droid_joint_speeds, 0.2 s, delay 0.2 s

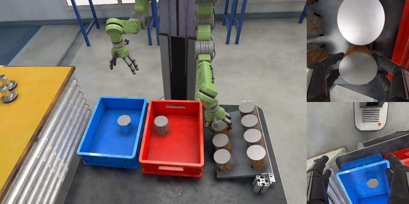R joints -4 -58 90 86 105 165 19, 346 -178 1007, 0 0 -100, 0 100 0, 126, tips 18 -74 147, 18 74 147, -18 74 147, -18 -74 147. L joints 18 -10 57 48 122 116 -132, 462 408 853, -11 32 -94, 26 -91 -33, 58, tips 20 37 146, 18 -37 146, -18 -37 147, -18 38 146. Torso joints 772. Base. Camera 1189 454 1798, -60 -34 -73, -40 91 -10

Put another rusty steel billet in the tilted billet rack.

[0.00, 0.02, 0.00, -0.03, 0.00, 0.00, 0.00, 0.00, 0.000, 0.000, 0.000, 0.000, 0.000, 0.000, 0.000, 0.000, 0.000, 0.000, 0.000, 0.000, 0.01, 0.04, -0.09, -0.02, 0.05, -0.09, 0.06, 0.66, 0.000, 0.000, 0.000, 0.000, 0.000, 0.000, 0.000, 0.000, 0.000, 0.000, 0.000, 0.000, 0.000, 0.000, 0.000, 0.00]
